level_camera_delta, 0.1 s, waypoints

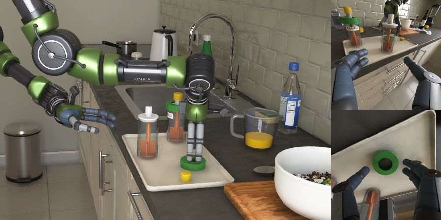R 93 449 1196, 0 100 0, -4 0 -100, 74, tips 0 -46 145, 12 45 147, -12 45 147. L -165 431 1325, 91 17 -37, -38 0 -93, 80, tips 0 49 145, 12 -48 147, -12 -48 147. Camera 501, 1 27 96, 100 -4 0

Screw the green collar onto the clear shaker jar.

R500520502500500500501t500500500i500500500m500500500 L500500500500500500500t500500500i500500499m500500499
